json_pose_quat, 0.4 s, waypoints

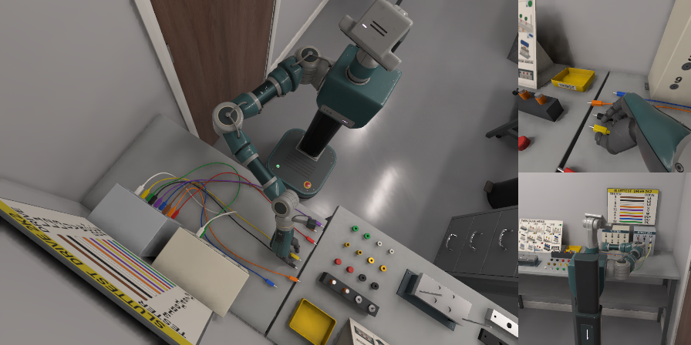R 603 155 27, 0 60 -80, 100 0 -1, 9, tips 15 30 124, 15 64 125, 7 43 74, -10 40 66, -22 39 59. Base. Camera 704 -1 1003, -28 -11 -95, -55 84 6
{"arm": {"position": [0.603, 0.155, 0.027], "rotation": [0.224, -0.672, -0.670, -0.220], "gripper": 0.009, "thumb": [0.015, 0.030, 0.124], "index": [0.015, 0.064, 0.125], "middle": [0.007, 0.043, 0.074], "ring": [-0.010, 0.040, 0.066], "little": [-0.022, 0.039, 0.059]}, "base": [0.000, 0.000, 0.000]}

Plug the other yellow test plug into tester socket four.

{"arm": {"position": [0.604, 0.158, 0.012], "rotation": [0.224, -0.672, -0.670, -0.221], "index": [0.015, 0.064, 0.126], "ring": [-0.010, 0.041, 0.066], "little": [-0.021, 0.039, 0.059]}}
